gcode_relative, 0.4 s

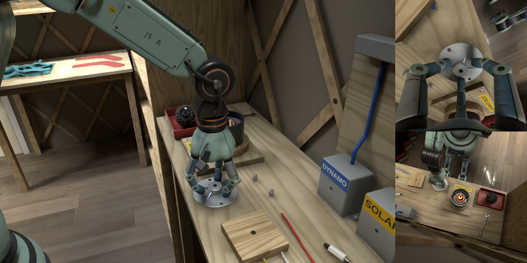R 436 -6 23, 0 1 -100, -48 88 1, 46, tips 0 -31 147, 27 16 147, -27 15 147. Base. Camera 286 -496 442, 21 85 -48, 96 -27 -6

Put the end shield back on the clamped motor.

G91 G1 X-0.1 Y0.0 Z-0.9 A0.0 B0.0 C0.0 S35.7
M100 (thumb) 0.0 6.3 -0.1
M100 (index) -4.4 -3.5 0.0
M100 (middle) 5.3 -3.3 -0.1
